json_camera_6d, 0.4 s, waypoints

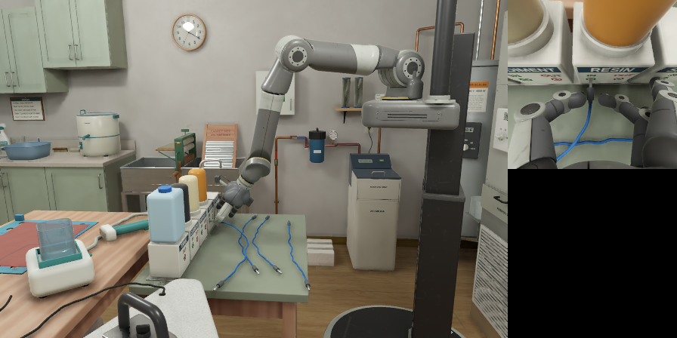R -136 195 1442, -55 77 31, 19 -25 95, 19, tips 0 -22 158, 30 105 171, 0 20 161, -30 106 170. Camera 1276, -2 -98 -21
{"arm": {"position": [-0.136, 0.195, 1.442], "rotation": [-0.811, -0.585, 0.008, 0.187, -0.247, 0.951], "gripper": 0.019, "thumb": [0.000, -0.022, 0.158], "index": [0.030, 0.105, 0.171], "middle": [0.000, 0.020, 0.161], "ring": [-0.030, 0.106, 0.170]}}

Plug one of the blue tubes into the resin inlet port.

{"arm": {"position": [-0.135, 0.197, 1.441], "rotation": [-0.775, -0.632, -0.011, 0.180, -0.238, 0.954], "gripper": 0.021, "thumb": [0.000, -0.023, 0.158], "index": [0.030, 0.124, 0.157], "middle": [0.000, 0.021, 0.160], "ring": [-0.030, 0.123, 0.157]}}
